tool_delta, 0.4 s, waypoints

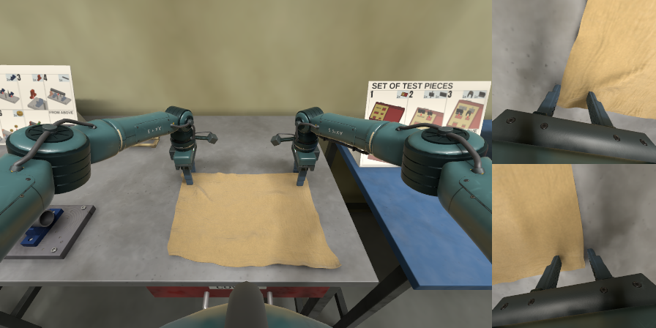R 173 497 504, 2 100 0, -1 0 100, 50. L -183 497 509, -1 100 0, 4 0 -100, 50. Base. Head 0 41. Camera 1335, 0 66 75, 100 0 0

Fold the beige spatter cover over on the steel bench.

R500500508 L500500508500500500500 B500500500
